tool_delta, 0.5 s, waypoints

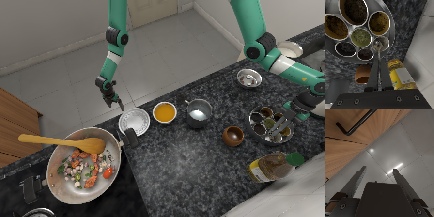R -346 897 515, -2 100 -3, -96 -1 29, 80. L 439 683 251, -27 91 -32, 50 -16 -85, 6. Base. Camera 1595, -5 87 49, 100 5 0

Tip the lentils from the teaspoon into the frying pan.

R500500500 L518494496506502534494
